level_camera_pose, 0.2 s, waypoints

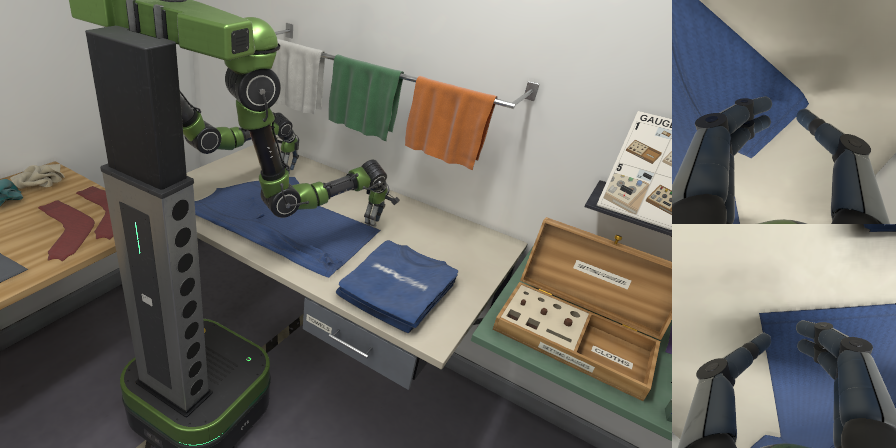R 228 998 1622, 0 100 0, -51 0 -86, 28, tips 0 -23 146, 12 22 147, -12 22 147. L -122 998 1999, 0 100 0, 52 0 86, 28, tips 0 23 146, 12 -22 146, -12 -22 147. Base. Camera 1854, 4 53 84, 100 -8 0
R557750656500600500449500414028t500500500i500500500m500500500 L469750750500600500552500586028t500500500i500500500m500500500 B500500500

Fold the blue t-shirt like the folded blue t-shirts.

R557750657500600499449499414028 L470751751500600500551500586028t500501499i500499500m500499500
